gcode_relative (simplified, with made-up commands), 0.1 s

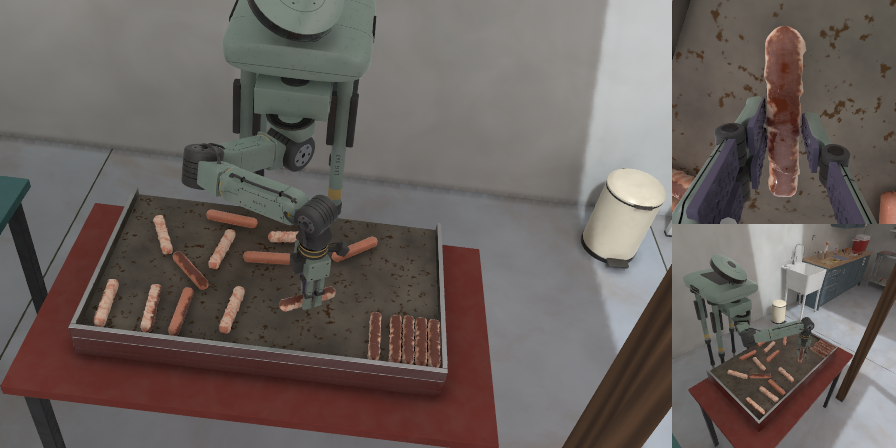R 727 112 79, 0 0 -100, -88 -48 0, 28. Base. Camera 1789 153 1284, -74 0 -68, -8 99 9

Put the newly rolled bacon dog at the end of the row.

G91 G1 X1.9 Y6.7 Z0.3 A-0.1 B0.0 C3.9 S25.9
